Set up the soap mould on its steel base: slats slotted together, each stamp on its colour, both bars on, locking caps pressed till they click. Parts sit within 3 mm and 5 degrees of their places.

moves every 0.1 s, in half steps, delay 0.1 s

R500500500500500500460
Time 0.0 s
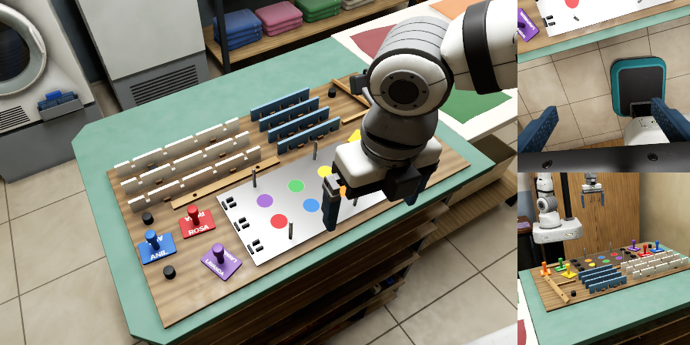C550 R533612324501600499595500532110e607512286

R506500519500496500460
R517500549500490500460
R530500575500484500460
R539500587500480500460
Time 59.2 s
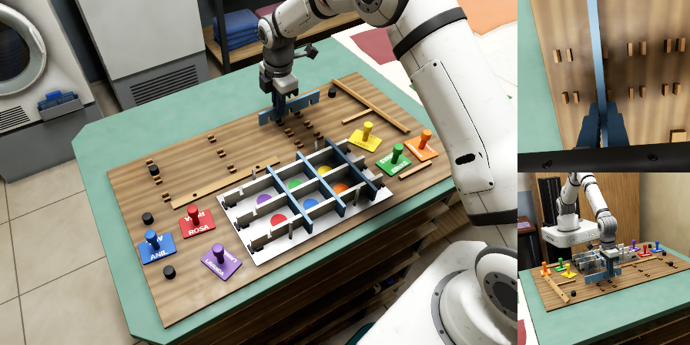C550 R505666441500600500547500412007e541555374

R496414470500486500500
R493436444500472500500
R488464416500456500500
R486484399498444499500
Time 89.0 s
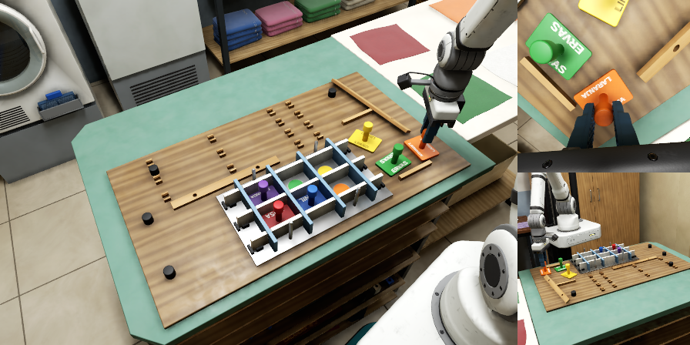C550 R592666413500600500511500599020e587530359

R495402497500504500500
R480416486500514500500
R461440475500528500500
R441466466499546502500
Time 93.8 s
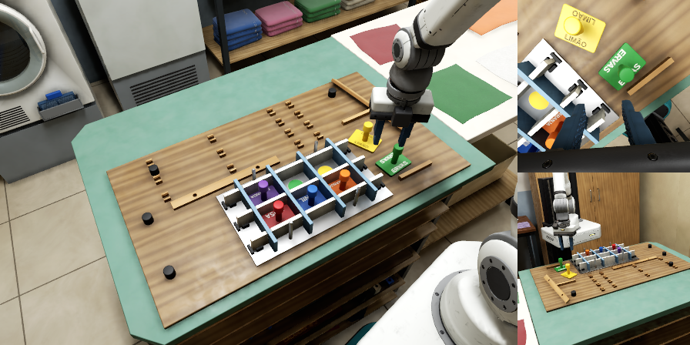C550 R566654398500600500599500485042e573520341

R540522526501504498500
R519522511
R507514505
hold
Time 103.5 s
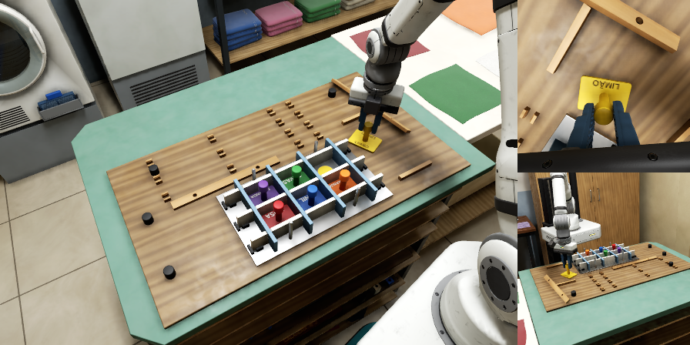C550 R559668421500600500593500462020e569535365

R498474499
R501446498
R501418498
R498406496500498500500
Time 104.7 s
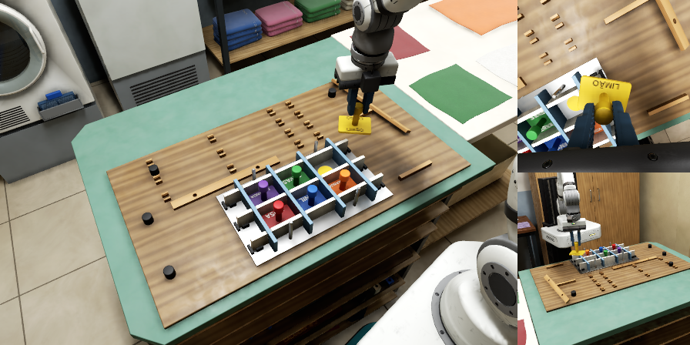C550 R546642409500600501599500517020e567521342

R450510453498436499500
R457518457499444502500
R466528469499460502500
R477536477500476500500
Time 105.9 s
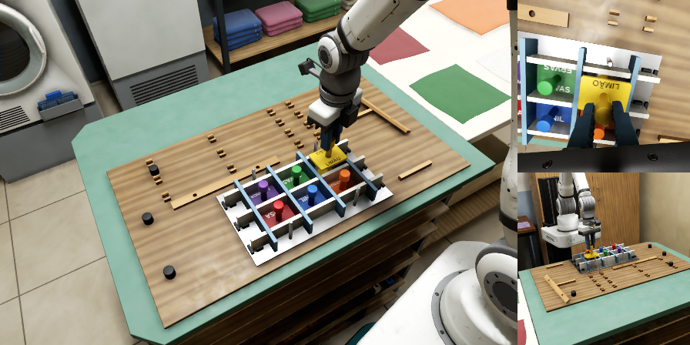C550 R532653395500600500573500568020e559522342

R499510502
R499516502500498500500
R500522500
R500530500
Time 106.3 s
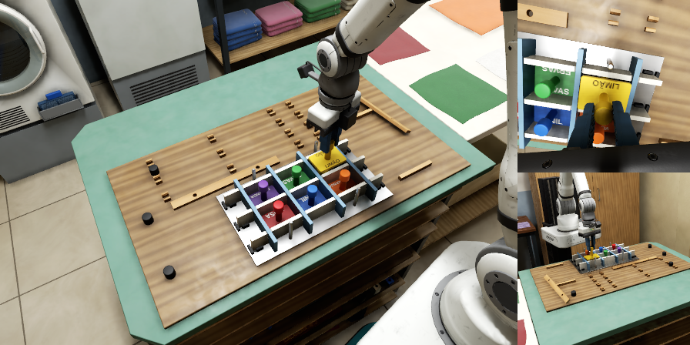C550 R531655396500600500573500569020e558523343

R500538500
R500542500
R500538500
R500522500
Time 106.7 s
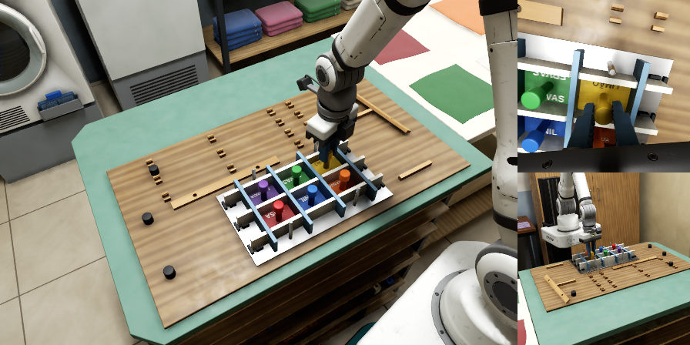C550 R531664396500600500573500569020e556527348

R500508500
hold
hold
R500502500500500500514
hold
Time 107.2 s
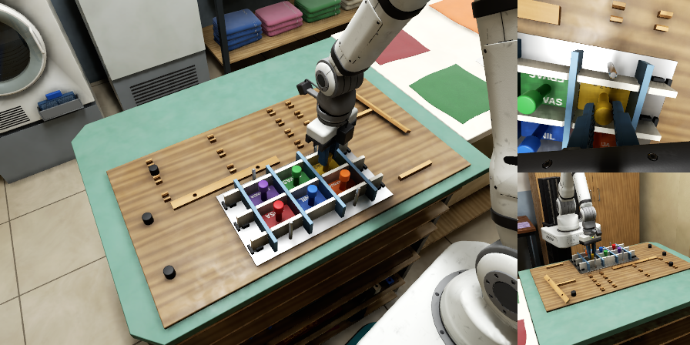C550 R531665396500600500573500569020e555528350

hold
hold
R501498498
hold
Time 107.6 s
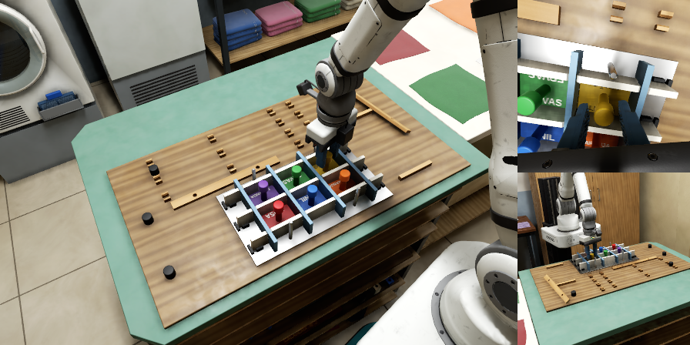C550 R531666396500600500573500569034e555528351

R503482502
R507452507
R522438525500502500506
R545448551500506500500
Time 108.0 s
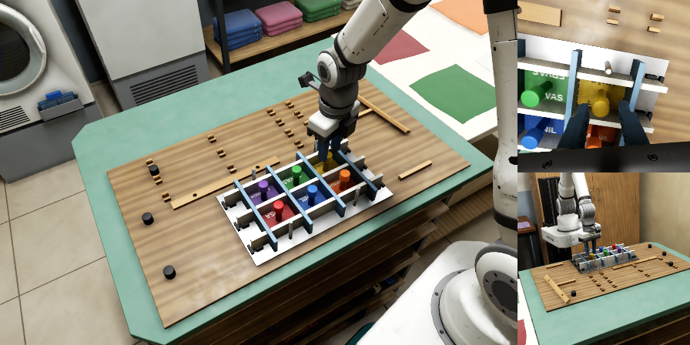C550 R532659397500600500573500569034e557526348

R561468573500506500500
R567486582500506500500
R570496581501506498500
R570500581501506498500
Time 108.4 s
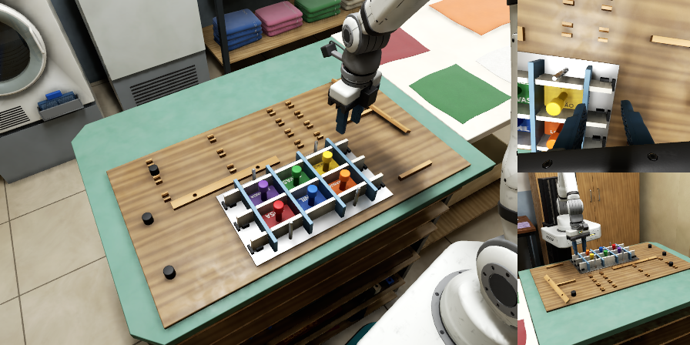C550 R545653412499600500576501565040e564526350

R572500582501506498500
R572500582501506498500
R570502581500506500500
R570504581500508500500
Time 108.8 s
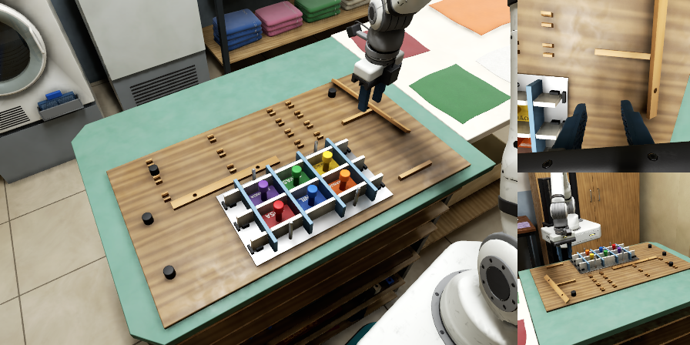C550 R561653430500600500578500562040e570531360

R565518578
R558540568501504498500
R540560548501504498500
R520568524
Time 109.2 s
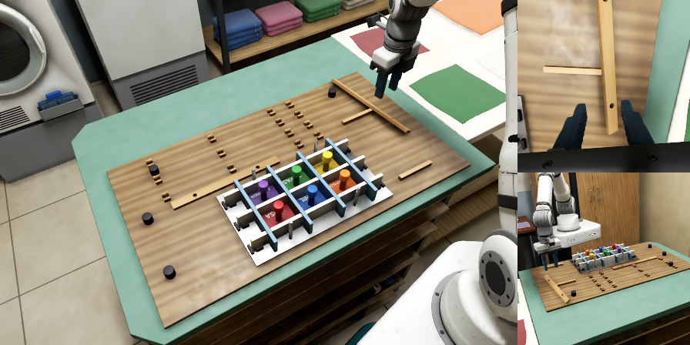C550 R573657444500600499581501559040e577540371

R504556505
R498536499
R498518499
hold
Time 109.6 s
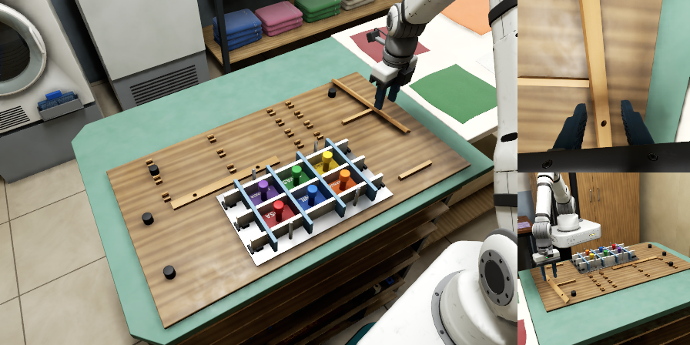C550 R575670447500600500581500558040e578547378

hold
hold
hold
R500518500
R497536500
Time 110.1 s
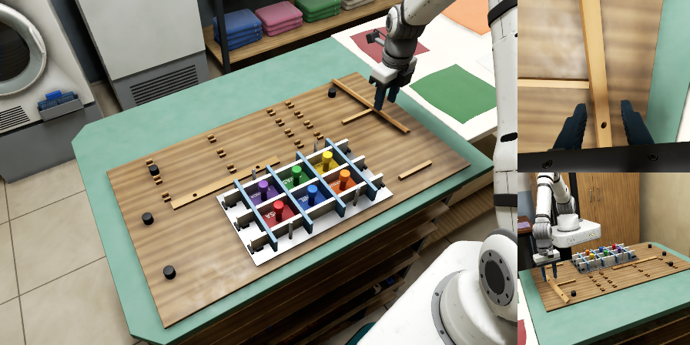C550 R575670447500600500581500558040e578548378

R497538500
R499526502
R500516500
R502512501
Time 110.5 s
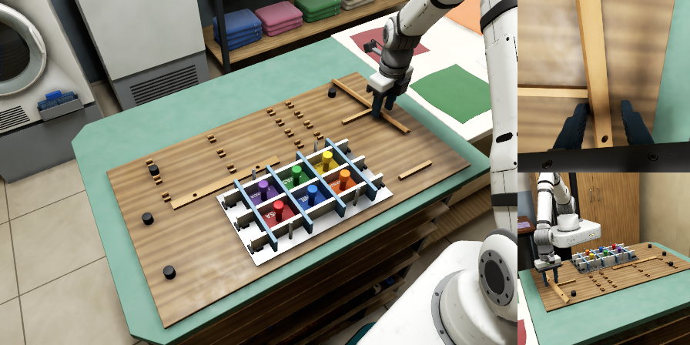C550 R575677447500600500581500558040e577551381

R505506503
R510500507
R514498508
R514500508
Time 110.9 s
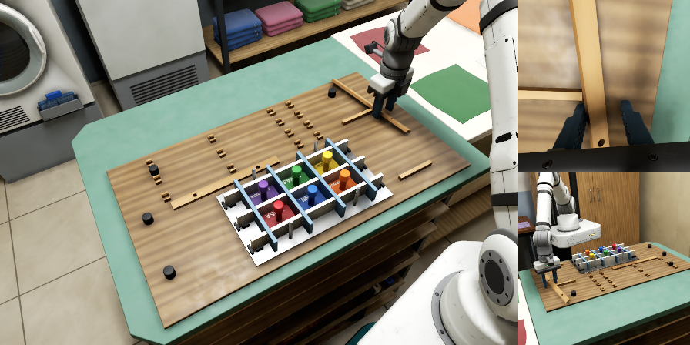C550 R576678448500600500581500558040e578553382

R508500506
hold
R495500497500496500500
R490500493500494500500
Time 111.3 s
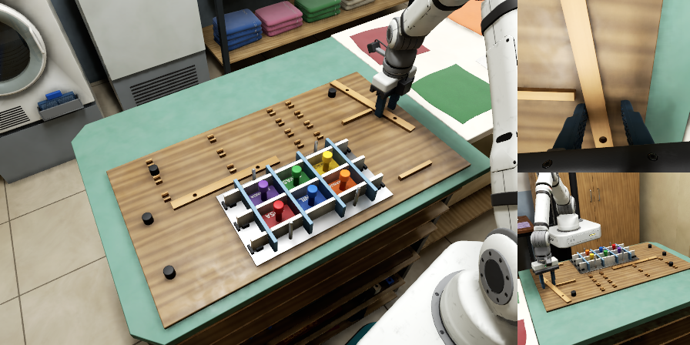C550 R577678449500600500581500558040e579554382

R489498492500494500500
R489498492500494500500
R493500493
R498500496500498500500
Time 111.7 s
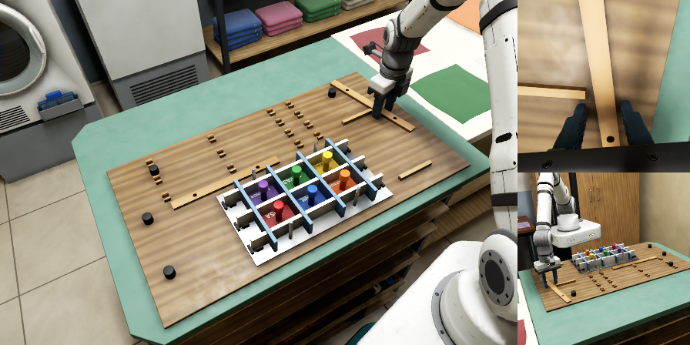C550 R575678447500600500578500562040e578553382

R500500500
hold
hold
R505498503500496500500
R508498506500494500470
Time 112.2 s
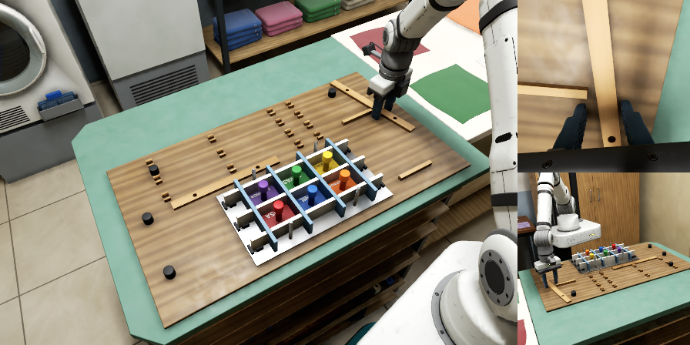C550 R575678447500600500578500562040e577553382

R507500505500496500500
hold
hold
hold
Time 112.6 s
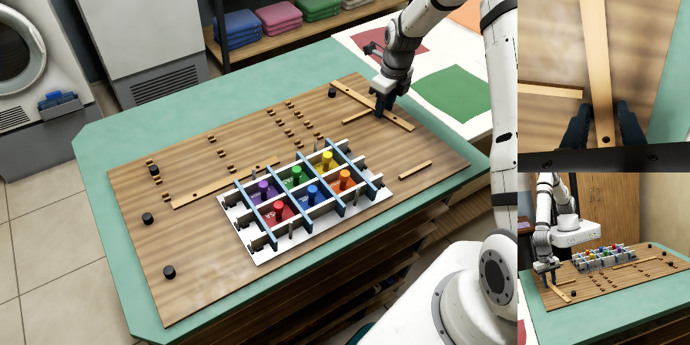C550 R576678448500600500576500565027e578553382

hold
R501496498
R501474498
R500444500
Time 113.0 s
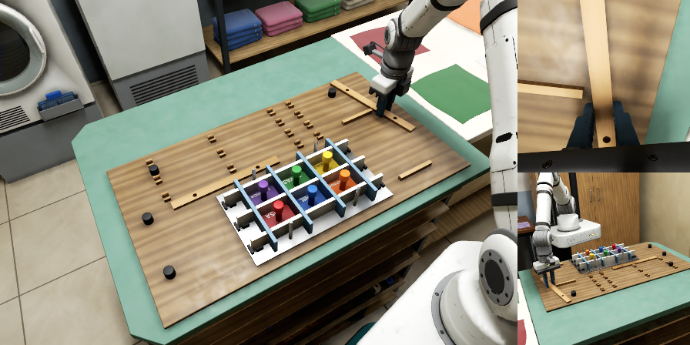C550 R576678448500600500576500565021e578553382

R500416500
R496404495500502500500
R480414483500512500500
R459434468500524500500
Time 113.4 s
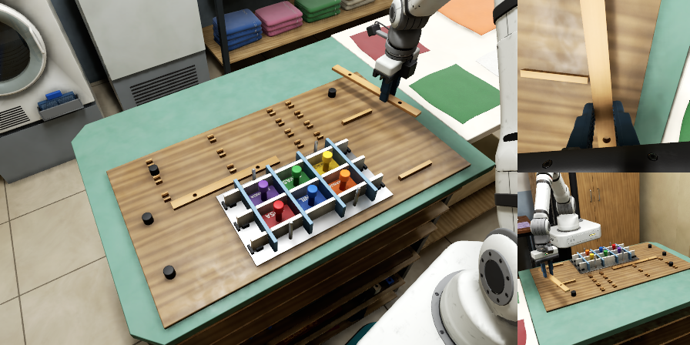C550 R576662448500600500577500564021e578544375

R436462455500540500500
R421482442499552502500
R415494437499558502500
R413498436499560502500
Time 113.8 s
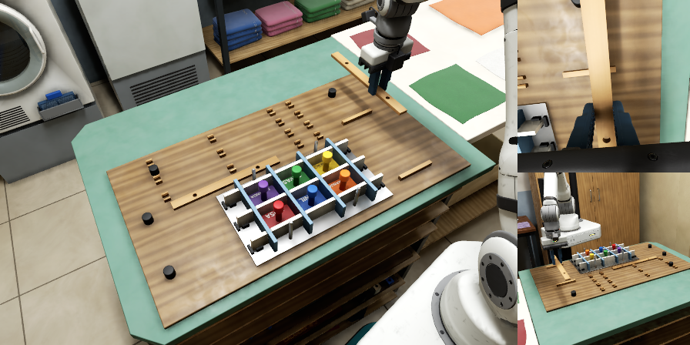C550 R564653439500600500591499541021e572536366

R411500435499562502500
R411500435500562503500
R411500435500560503500
R411500435499560502500
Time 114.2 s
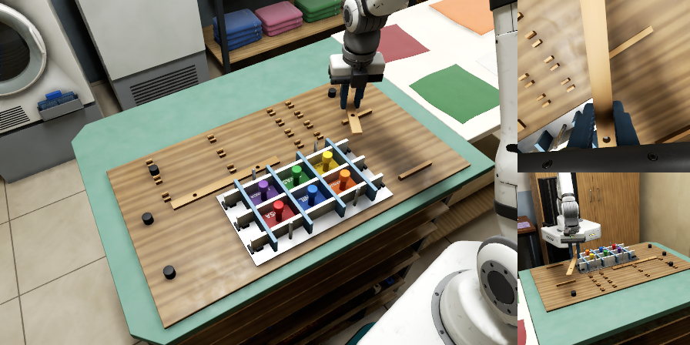C550 R545653425500600500600500496021e564531358

R410498437499560502500
R410498437499560502500
R413500436499562502500
R413500436500562503500
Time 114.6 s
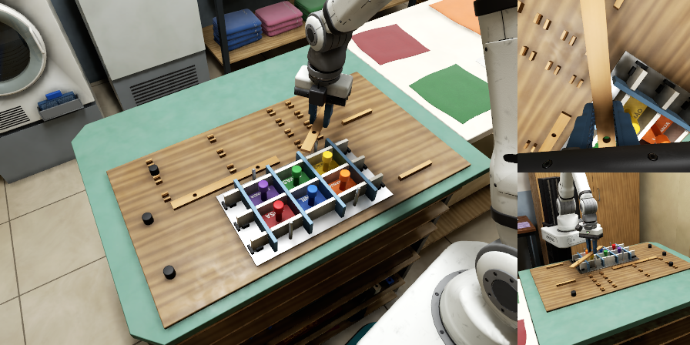C550 R525653411500600500589500454021e555528351

R413500436500560503500
R417502437499556502500
R429508448499546502500
R443514460499532502500
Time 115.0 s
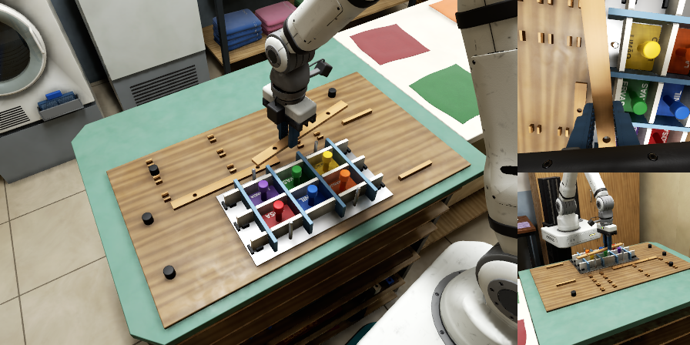C550 R507653397500600500560500420021e547528345

R464516475500516500500
R480516486
R493514495
R498508499
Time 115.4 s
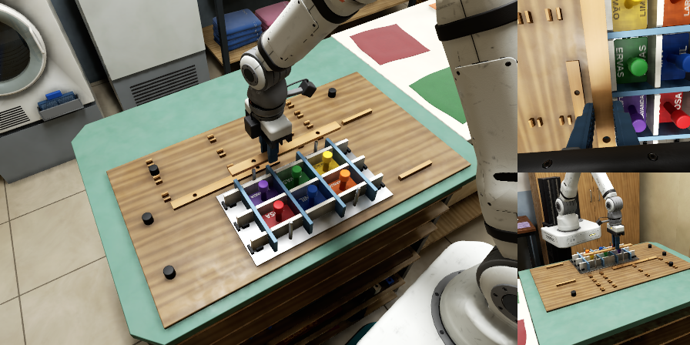C550 R498656391500600500547500412021e541529343

hold
hold
R500506500
R502514501
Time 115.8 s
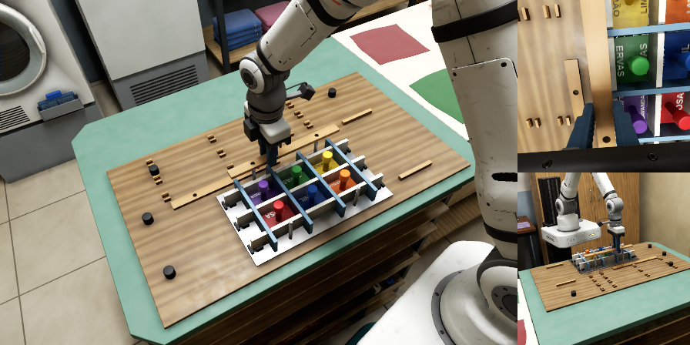C550 R498657391500600500548500412021e541530344

R502518501
R500520500
R500530500
R500536500
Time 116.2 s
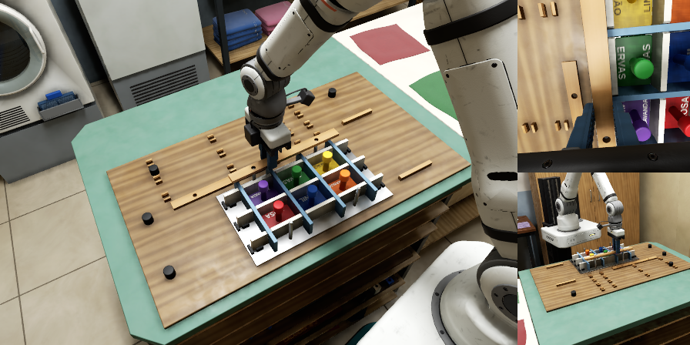C550 R498662391500600500548500412021e539532345

R500524500
hold
hold
R500500500499502502511
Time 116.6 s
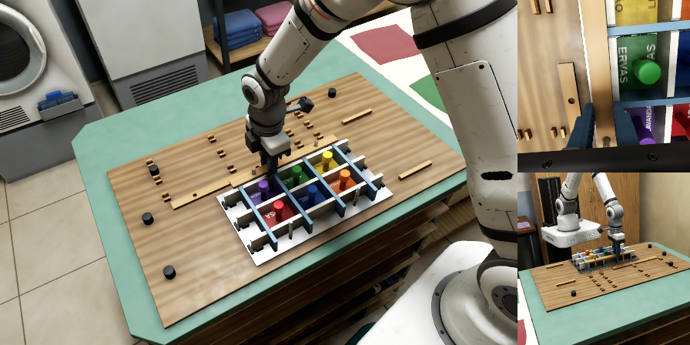C550 R498666391500600500548500412021e537534348

hold
R500500500500500500500
hold
hold
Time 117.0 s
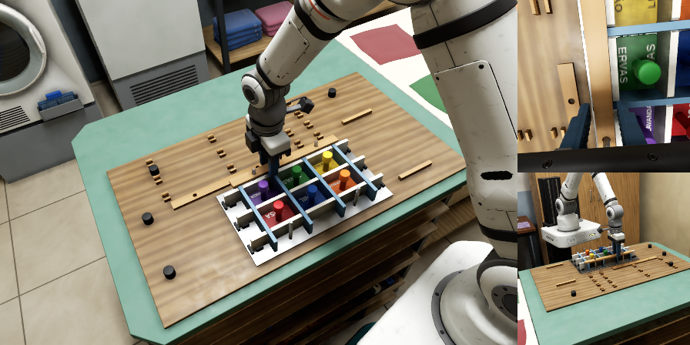C550 R498666391500600500547500412032e537534348

hold
R497482500
R493452500
R471438496500500500497
R437446492
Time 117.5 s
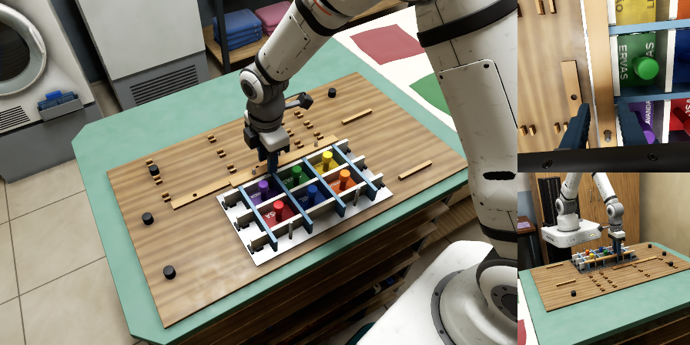C550 R497661391500600500547500412032e539532346

R408468491500500500500
R396488491
R402514490
R414542490
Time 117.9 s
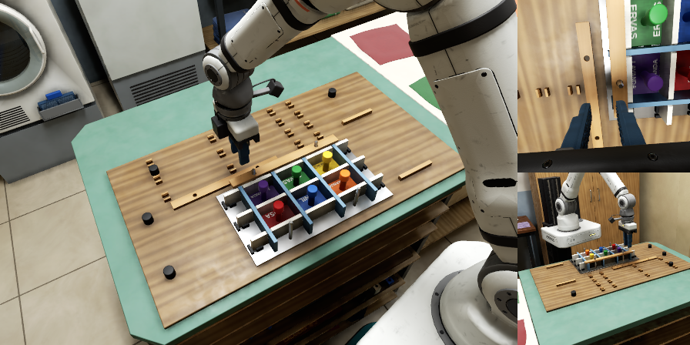C550 R480654389500600500547500412029e533534342

R437562495
R471566499
R496556499
R503536500
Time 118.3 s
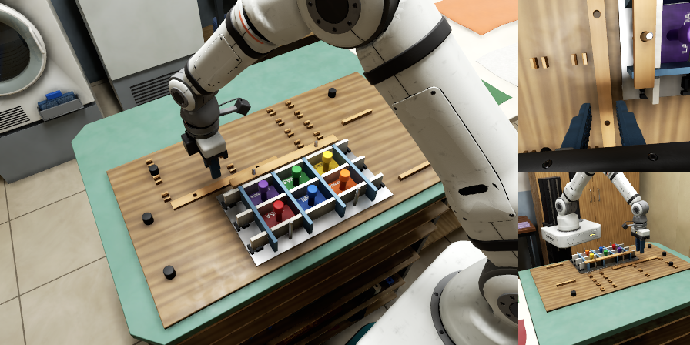C550 R466665388501600500547500412029e522544346

R500518500
hold
hold
hold
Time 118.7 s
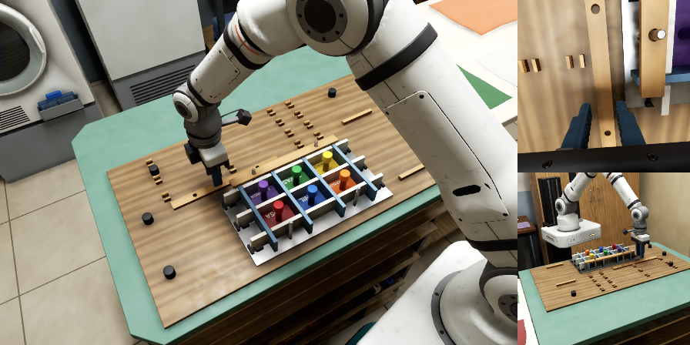C550 R467670388500600500547500412029e520546347

R501514498
R501528498
R501530498500498500500
R500522500
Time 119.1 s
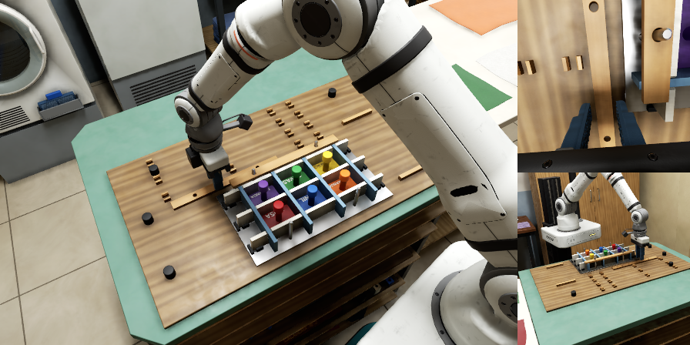C550 R467674388500600500547500412029e519548348

R501516498
R500512500
R500510500
R500506500
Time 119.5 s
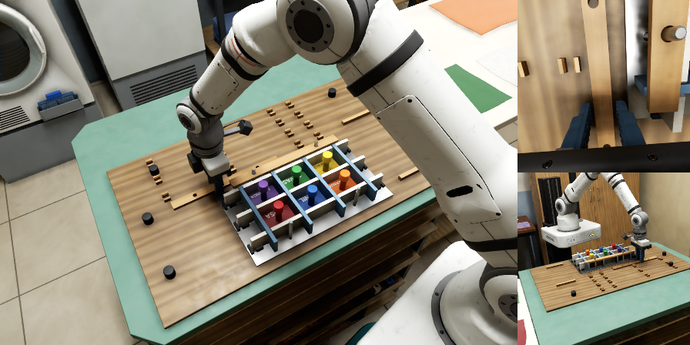C550 R467677388500600500548500412029e517550349

hold
R500500500500500500481
hold
hold
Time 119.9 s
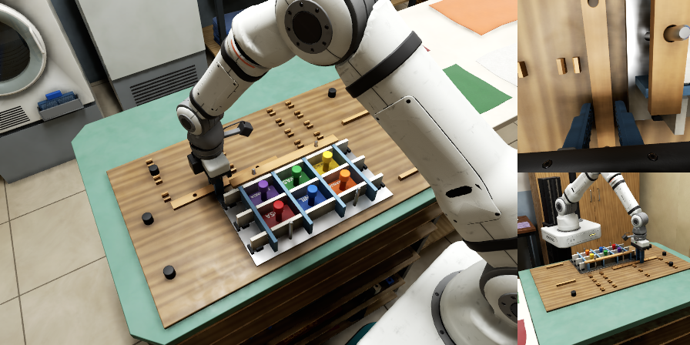C550 R467678388500600500548500412022e517550349

hold
R500496500
R502476501
R503450500
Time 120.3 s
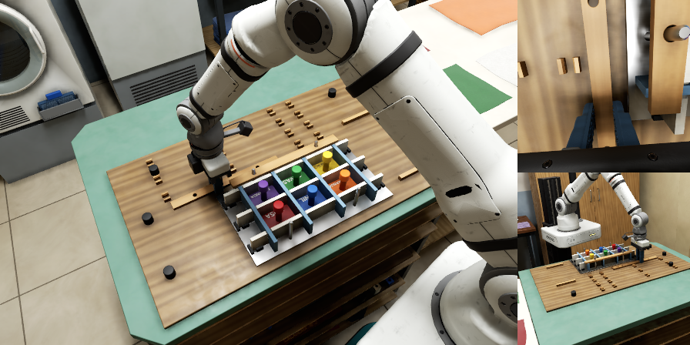C550 R467677388500600500548500412021e517550349

R501422498
R505406496
R526412484
R552430471
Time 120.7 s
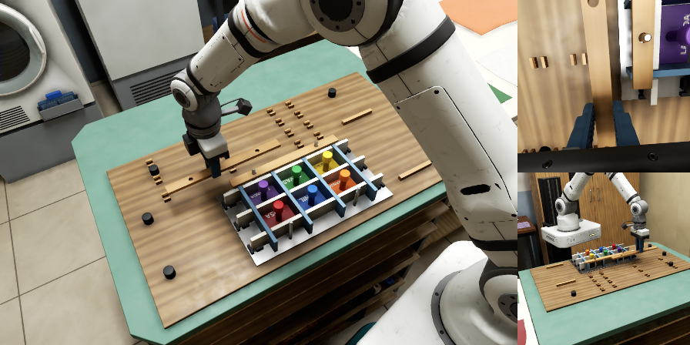C550 R468661388500600500548500412021e523542345

R575458460
R587482454
R589496450
R590498449
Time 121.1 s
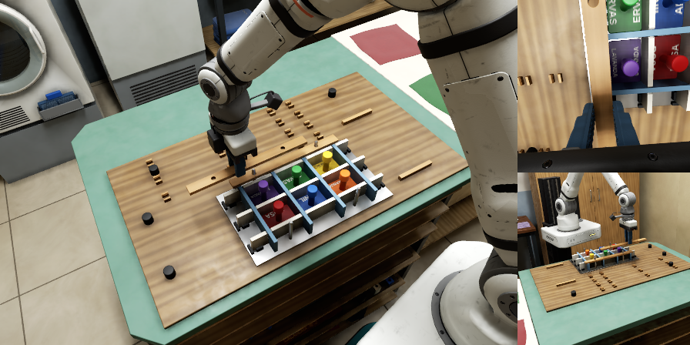C550 R484653379500600500548501412021e535530337

R593500448
R592500450
R592500450
R589502450
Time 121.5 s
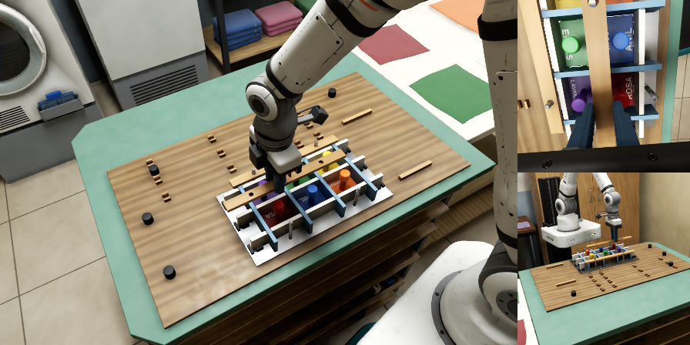C550 R503653368500600500548501412021e546522330

R580510456
R563516466498502499500
R538518478
R520516489
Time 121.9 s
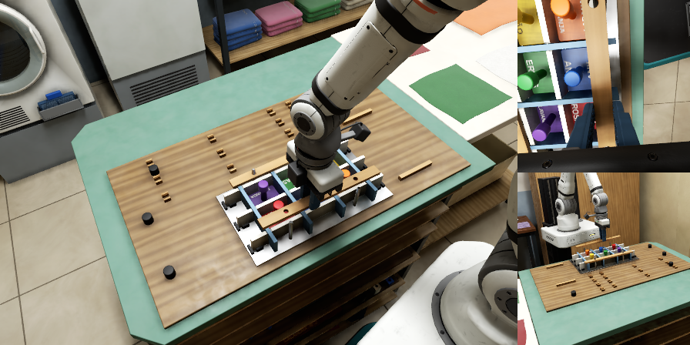C550 R519655359500600500547500412021e555517325

R508512496
R501508498
hold
hold
